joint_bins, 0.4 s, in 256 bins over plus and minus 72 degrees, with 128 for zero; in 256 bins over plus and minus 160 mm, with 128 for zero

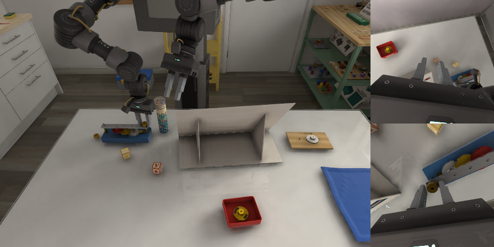R joints 81 5 -122 99 -59 -13 4, 418 -70 89, 0 0 -100, -3 -100 0, 34. L joints 104 25 -106 125 -70 -31 -8, 540 124 344, 56 -16 -81, -28 -96 0, 29. Torso joints 825. Base. Camera 1126 356 758, -72 -24 -65, -27 96 -5

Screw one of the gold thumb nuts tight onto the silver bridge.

128 128 128 128 128 128 128 47 128 128 128 128 128 128 128 68 128 128 128 128
